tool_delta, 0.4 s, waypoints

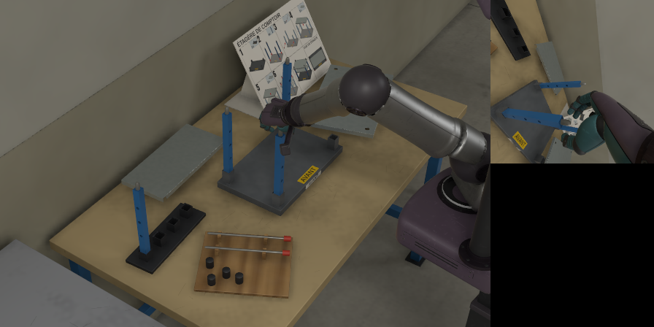R 93 1262 1686, 27 79 55, -89 0 45, 37, tips 15 21 124, 23 73 125, 6 73 125, -9 40 66, -21 39 60. Base. Camera 1564, 0 63 77, 100 0 0

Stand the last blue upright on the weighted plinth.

R486499473501500499499t500500500i500500500m499499499r500500500l500500500 B500500500
